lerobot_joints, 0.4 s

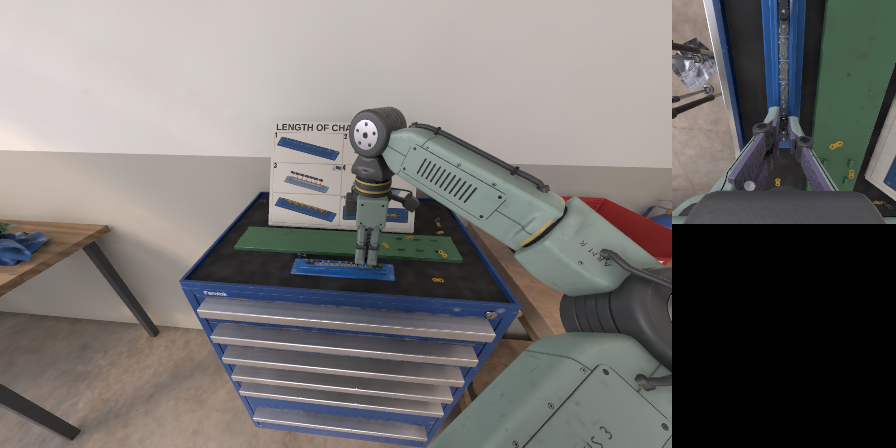R joints 68 109 -62 108 119 -109 -35, 618 -56 51, 0 0 -100, 100 -8 0, 9. Torso joints 571. Base. Head 1 32. Camera 245 2 362, 84 2 -54, 2 -100 0
{"j1.pos": 67.6, "j2.pos": 109.5, "j3.pos": -61.6, "j4.pos": 108.5, "j5.pos": 119.2, "j6.pos": -108.6, "j7.pos": -34.7, "grip.pos": 8, "t1.pos": 570.8, "forward.pos": 0.0, "left.pos": 0.0, "turn_left.pos": 0.0, "pan.pos": 1.1, "tilt.pos": 32.3}

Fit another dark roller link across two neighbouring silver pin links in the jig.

{"j1.pos": 68.0, "j2.pos": 109.5, "j3.pos": -61.8, "j4.pos": 109.1, "j5.pos": 118.8, "j6.pos": -108.2, "j7.pos": -34.7, "grip.pos": 0, "t1.pos": 570.6, "forward.pos": 0.0, "left.pos": 0.0, "turn_left.pos": 0.0, "pan.pos": 1.1, "tilt.pos": 32.3}
